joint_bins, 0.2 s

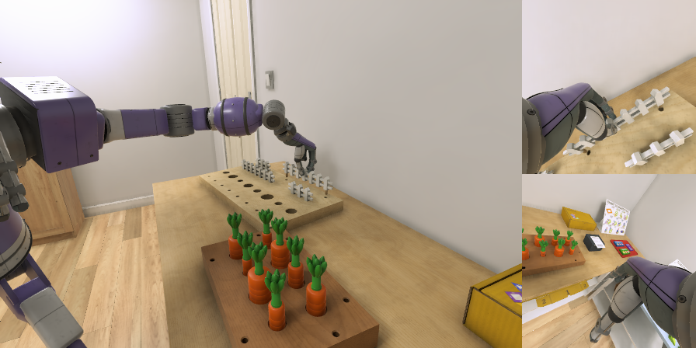R joints 157 20 -79 131 -87 100 -70, 355 16 282, 0 0 -100, 100 0 0, 96, tips 15 -12 123, 21 106 124, 4 106 125, -13 107 122. L joints 13 84 25 66 59 -63 44, 408 746 93, 0 0 -100, -43 -90 0, 7, tips 15 -36 124, 24 -58 125, 6 -58 125, -10 -40 61. Torso joints 307. Base. Camera 781 -59 391, -53 78 -32, 84 55 -5

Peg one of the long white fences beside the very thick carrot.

128 128 128 128 128 128 128 255 128 128 128 128 128 128 128 128 128 128 128 128 137 130 149 134 121 100 119 0 128 128 128 128 128 128 128 128 128 128 128 127 128 128 128 128
